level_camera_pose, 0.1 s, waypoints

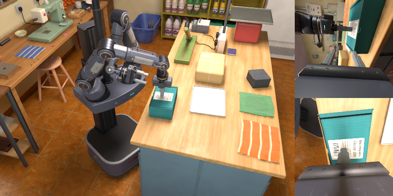R 73 987 1185, 0 100 0, 98 0 -22, 0. L -29 941 1281, 95 20 -22, -20 98 4, 55. Base. Camera 1938, -1 65 76, 100 2 0
R518747546500600500598500478000 L493735570595520478480598504055 B500500500

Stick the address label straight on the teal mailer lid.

R517749546500600500597500477000 L493735570595521478480598505055 B500501499
